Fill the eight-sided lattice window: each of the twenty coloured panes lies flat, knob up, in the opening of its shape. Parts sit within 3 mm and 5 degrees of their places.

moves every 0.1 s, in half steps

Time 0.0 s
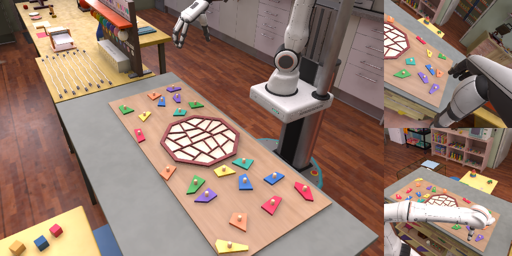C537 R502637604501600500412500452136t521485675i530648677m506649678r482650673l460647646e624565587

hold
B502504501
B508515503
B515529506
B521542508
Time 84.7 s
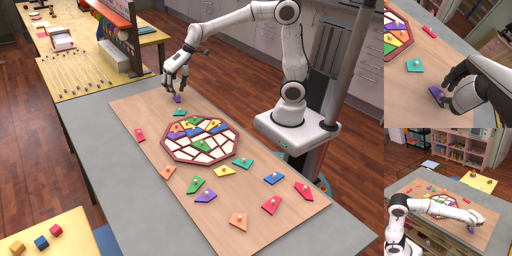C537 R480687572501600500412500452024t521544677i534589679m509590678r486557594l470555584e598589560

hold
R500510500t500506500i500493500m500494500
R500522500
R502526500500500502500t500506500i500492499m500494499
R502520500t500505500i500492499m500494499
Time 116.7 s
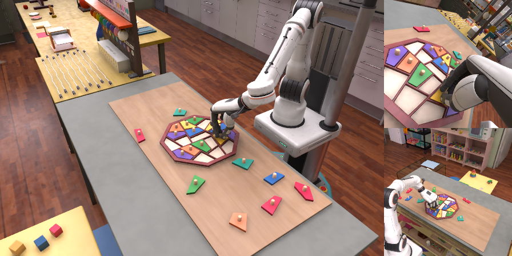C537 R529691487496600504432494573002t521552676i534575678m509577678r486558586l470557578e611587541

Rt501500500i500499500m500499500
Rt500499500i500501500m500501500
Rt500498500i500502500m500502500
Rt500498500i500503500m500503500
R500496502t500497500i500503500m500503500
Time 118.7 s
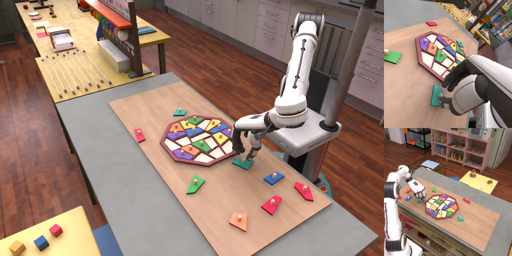C537 R548686451500600502440498580024t522544676i533590678m509589678r486557594l470555585e607593520

hold
hold
hold
R499510504t500504500i500496500m500494499
R499522504
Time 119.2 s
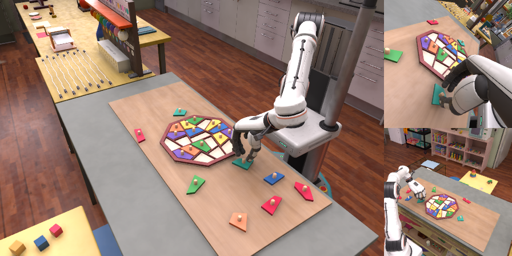C537 R548688451500600501440500580020t522546677i533588678m509586678r486557594l470555585e607593520

R502524502t500504500m500494500
R502520502t500504500i500496500m500495500
R502514502t500504500m500495500
R500508502t500504500i500496500m500495500
Rt499504500i500496500m500495500
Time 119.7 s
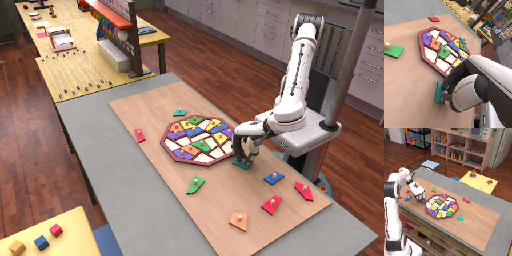C537 R548693451500600501440500580007t522551677i533582678m509578678r486557594l470555585e606594518

Rt499504500i500496500m500495500
Rt500499500i500496500m499500500
Rt500502500i500500499m499499500
Rt501504498i500500499m500499499r500501497l500501498
Rm500498499r500500496l501501497
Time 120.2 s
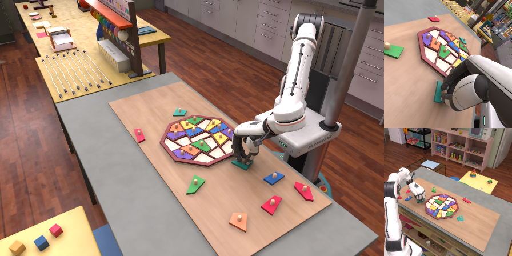C537 R548693451500600501440500580003t521554676i534581677m509575678r486557592l470556583e606594518

Ri500498500m500498499r500500496l501501496
R500496502t500503500r500501496l501501496
R499488504l500501497
R499480504r499501497
R500466502i499497499
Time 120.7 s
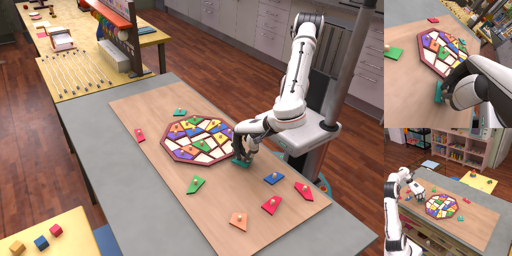C537 R548690451500600501440500580002t521554677i534581678m509574677r486558587l470557579e606594519

R500456502498498500500
R497454504500490500500
R493458505500480500500
R487468504500466500500
R480482506500454502500
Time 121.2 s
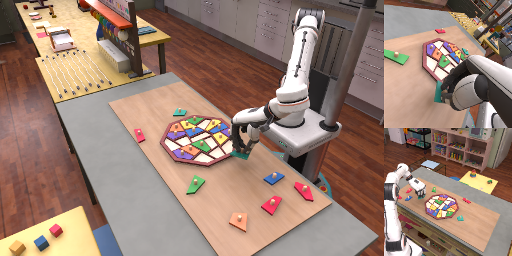C537 R546680451501600500426500567002t521554677i534581678m509574677r486558586l470557578e609591525

R474492507500440502500
R470494507500430502500
R468496508498426502500
R468498508498426502500
R470498509498428502500
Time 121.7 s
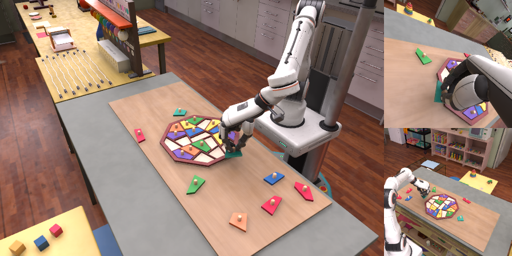C537 R537680453501600501400501507002t521554677i534581678m509574677r486558586l470557578e614587542

R470496509498426502500
R472496509496432501500
R474498507496440501500
R477498506498446502500
R478498506498454502500
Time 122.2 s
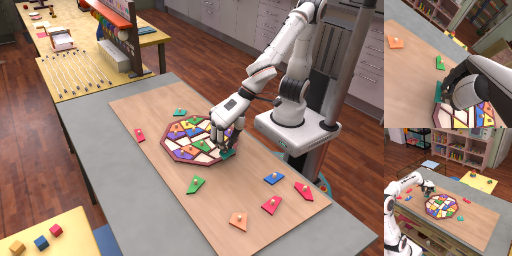C537 R531679454500600501413501451002t521554677i534581678m509574677r486558586l470557578e618586551

R480498506496460501500
R480498506496462501500
R481498504498462502500t501503499i499496499m500500501
R483498505498464500500
R483500505498464500500
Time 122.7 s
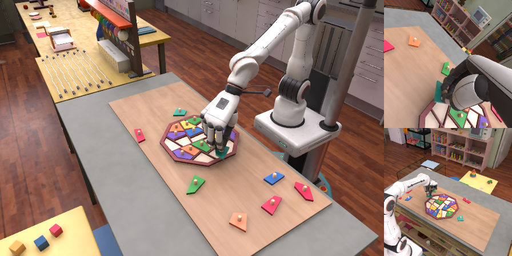C537 R526679455500600500436500423002t521554676i534580678m509574678r486558586l470557578e617586551

R483500505498462500500
R481500504498460500500
R481498504498456498500
R478500506498452498500
R477500506498448500500
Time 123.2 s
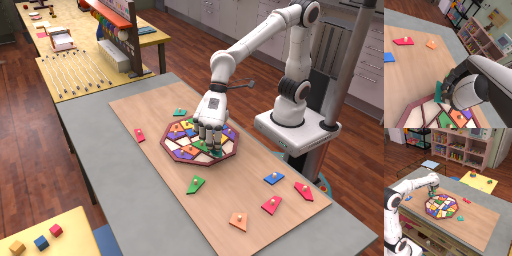C537 R521679456500600500472500404002t521554676i534580678m509574678r486558586l470557578e609587545

R475500505500442500500
R472500507500436498500
R470500507500430498500
R470502507500432498500
R474506507500438498500
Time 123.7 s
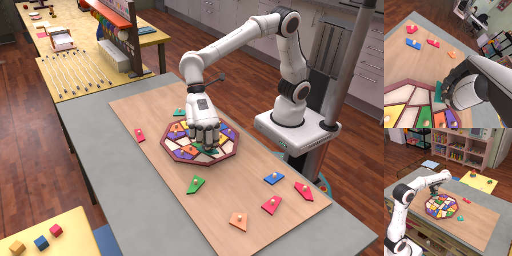C537 R513679457499600499533499405002t521554676i534580678m509574678r486558586l470557578e588593536

R480512506503452496500
R485518505503464496500
R491522502502478498500
R497526504500490498500
R502522502500496498500
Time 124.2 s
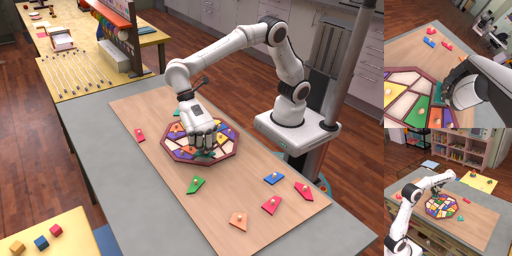C537 R510685457501600499554499416002t521554676i534580678m509574678r486558586l470557578e577600530

R500518502
R500510500
R502504502
hold
hold
R500500500
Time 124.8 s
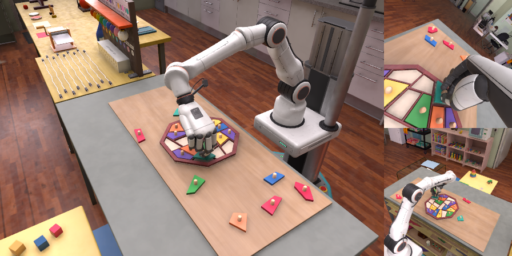C537 R510687457501600500555499416002t521554676i534580678m509574678r486558586l470557578e576601530

R498506500
R498510502
R500512502
R502512502
R502510502
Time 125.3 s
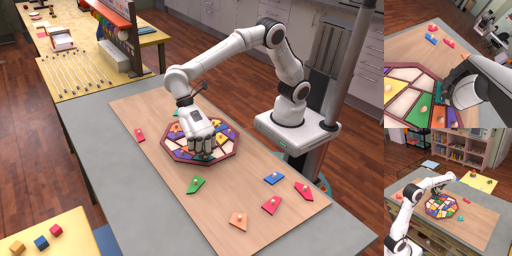C537 R509690457501600500555499416002t521554676i534580678m509574678r486558586l470557578e575601529

hold
hold
hold
hold
R502500500t502502499i499498499
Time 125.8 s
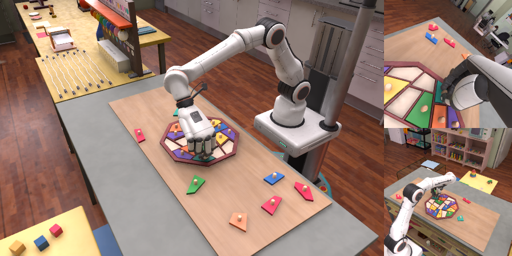C537 R509691457501600500555499416002t521554676i534580678m509574678r486558586l470557578e575602529

Rt501501500i500499500
Rt500499500i500501500
Ri500501500m500502500
Rt500498500i500502500m500503500
R502494502t500497500i500503500m500504500
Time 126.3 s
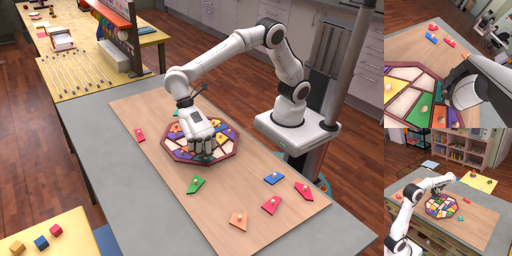C537 R509691457501600500555499416004t521553677i534582678m509575678r486558586l470557578e575602529

R502488502t500494500i500506500m500507500r500500501l500500501
R500480502t500492500i500508500m500513500r500500503l500500502
R500468498500504500500i500505500r500501504
R498460489502506500500r500500503l500500502
R495458473500514502500r500500503l500500502
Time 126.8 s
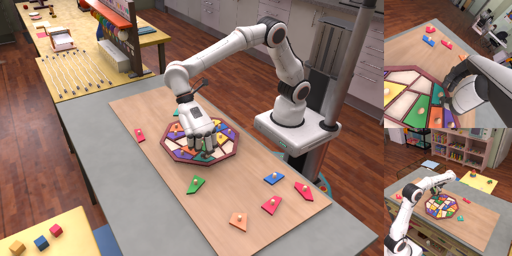C537 R509685456501600500553500415024t521544677i534590678m509589678r486558590l469557581e576601529

R490466455500524500500r500500503l500500502
R486480434500534500500r500500503l501500502
R483496417500542502500r500499502
R482510411499546504500l501499501
R483518417497544504500
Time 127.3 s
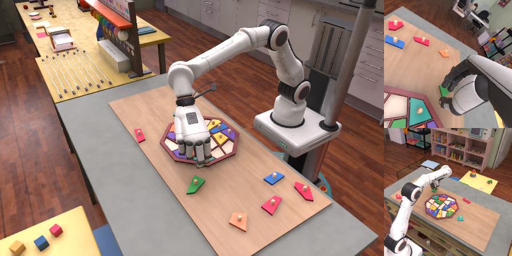C537 R505682438501600502523501403025t521543677i534590678m509590678r486557594l470557583e577602524

R485520430495536503500l500499501
R488520447495528503500
R494516468497516504500
R498510487497508504500
R498504498
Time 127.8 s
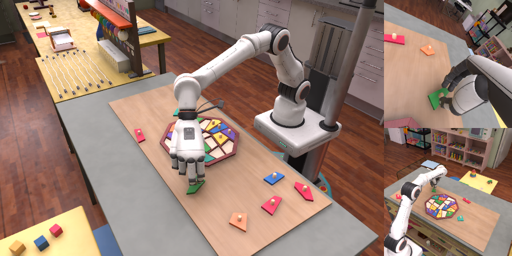C537 R502686425501600501501501400025t521543677i534590678m509590678r486557594l469556584e577604520

hold
hold
hold
R502510502t500505500i500494500m500495500
R502520502
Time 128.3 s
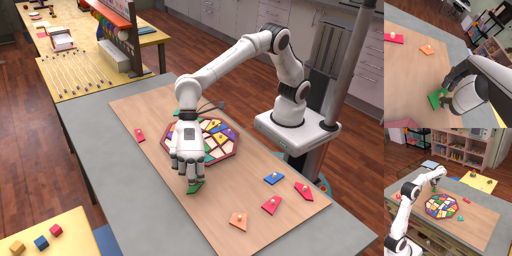C537 R502687425500600500501500400023t521544677i534588678m509589678r486557594l469556584e577604520

R502524502t500505500i500494500m500495500
R500520502t500504500i500494500m500495500
R500514502t500504500i500494500m500495500
R502508502t500504500i500494500m500495500
Rt500504500i500494500m500494500
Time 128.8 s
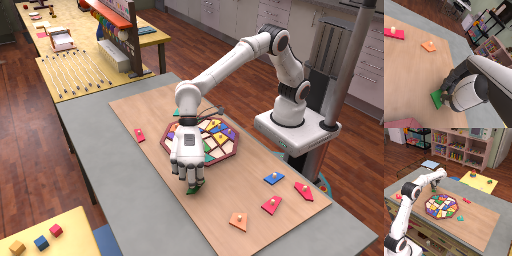C537 R502693425500600500501500400006t522551677i534579679m509580678r486557594l469556584e576604520

Rt499500500i500497500m500495500
Rt500501499i499498499m500499499
Rt500505498i499497498m500499498r500500498l501500499
Ri499498499m500500499r500500496l501501497
Rr500500496l501501496
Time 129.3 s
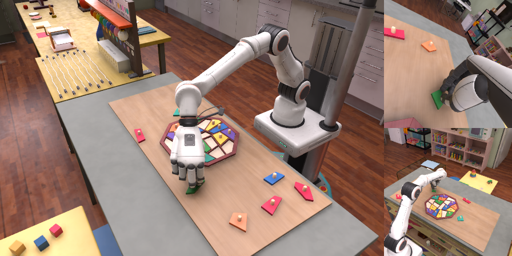C537 R502693425500600500501500400003t521553676i534576678m509578678r486557592l470556583e576604520

Rm500498500r500500496l501501496
R500496502m500498499r500501497l500500497
R500488502r500501497
R501480504
R501466504
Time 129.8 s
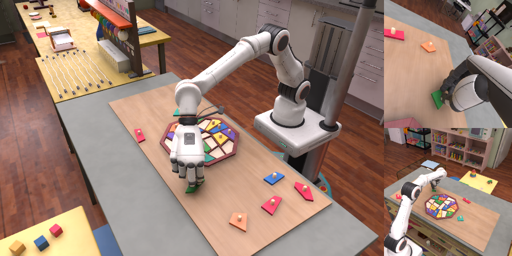C537 R502691425500600500501500400003t521553676i533576678m509578678r486558587l469557578e576604520

R499456504500504500500
R496450511500510500500
R494454521500520500500
R487468534500534500500
R481480545500548500500
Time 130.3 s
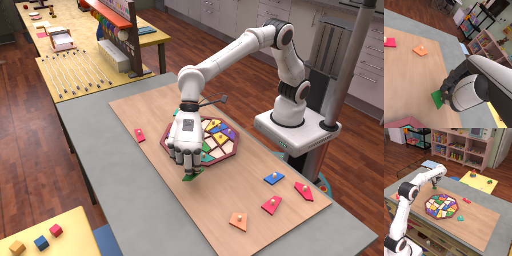C537 R500680429500600500485500401003t521553676i533576678m509578678r486558587l469557578e581599524

R477490557500558500500
R474496562500564502500
R474498560502564502500
R477498557502562502500
R478498553502558502500
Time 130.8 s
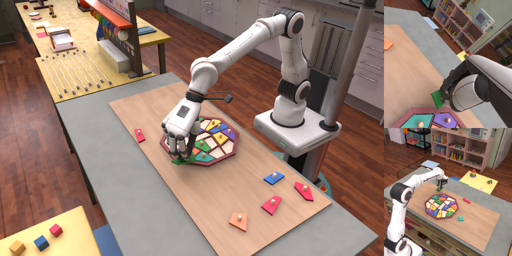C537 R493680445501600499434500425003t521553676i533576678m509578678r486558587l469557578e592592533

R478498553504556501500
R477498555504558501500
R477496557504560503500
R475498558504562503500
R474498562504566501500
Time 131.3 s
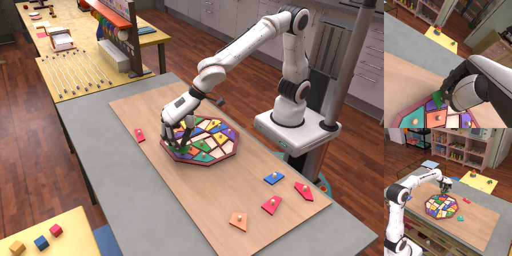C537 R487679459501600499404501471003t521553676i533576678m509578678r486558587l469557578e596591535

R471498566504572501500
R471500566504570501500
R475504558504560501500
R479510547504550499500
R486516532504536499500
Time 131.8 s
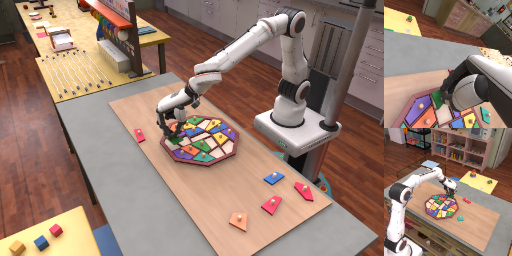C537 R480680474501600499403501525003t521553676i533576678m509578678r486558587l469557578e592593532

R492524521504522499500
R498526512504510501500
R501524506
R502516502
R502510502
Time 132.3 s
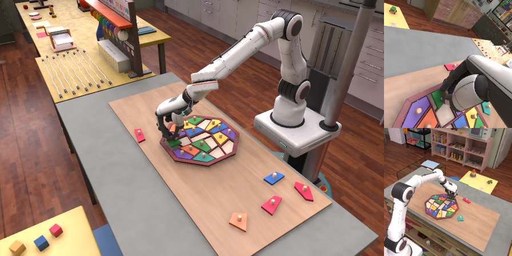C537 R479686478501600501408501539003t521553676i533576678m509578678r486558587l469557578e589594530

hold
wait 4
R502498500
hold
hold
hold
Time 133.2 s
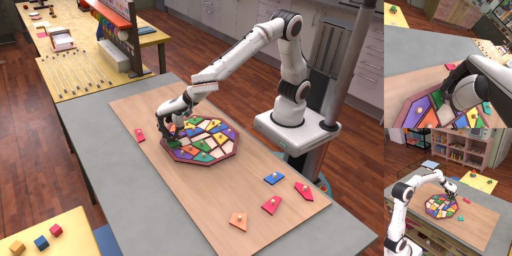C537 R479687477501600501408501539003t521553676i533576678m509578678r486558587l469557578e589594530

R502502500499498504500
R502508500497496507500
R502512500
R502512502
R502512502
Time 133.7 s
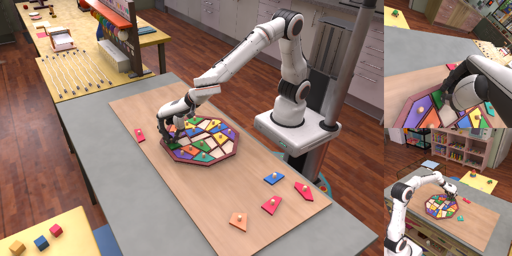C537 R479690477498600499407498537003t521553676i533576678m509578678r486558587l469557578e590594530

R502510502
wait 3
R502500502t500502500i500499500m500499500
Rt500499500i500499500m500499500
Ri500501500m500501500
Rt500498500i500502500m500502500
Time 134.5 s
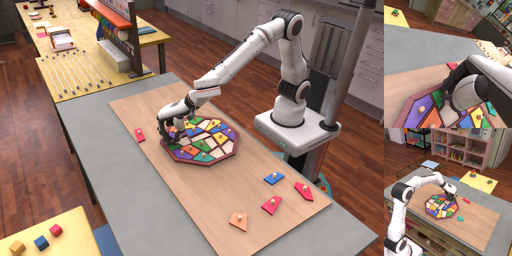C537 R479691477498600499407498537004t521552676i534576678m509578678r486558587l469557578e590594530

Rt500498500i500503500m500503500
R502496502t500497500i500503500m500503500
R502488502t500490500i500512500m500509500r500500503l500500502
R500478502
R495468503t500495500r500499504l500500502
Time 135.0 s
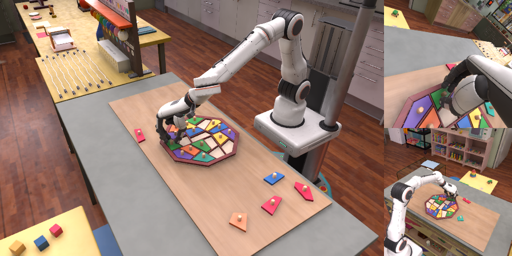C537 R478689477498600499407498537024t521542676i534589678m509588678r486558589l469557580e590594530

R488460508500502500500t500500501m500502500r500500503l501500502
R470458519500506500500t500501500m500501500r500500503l501500502
R450464529500510498500r500500503l500500502
R425482541500512498500l500500502
R407498549500514498500l500499502
